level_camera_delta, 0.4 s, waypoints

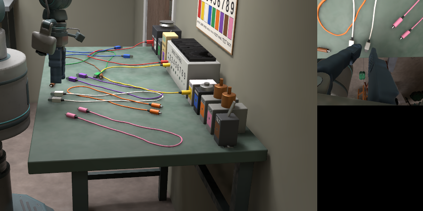R -297 444 1337, -1 99 -12, -6 -12 -99, 24. Base. Camera 520, 1 36 93, 100 -4 0

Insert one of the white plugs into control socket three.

R503565494500502500500 B500500500
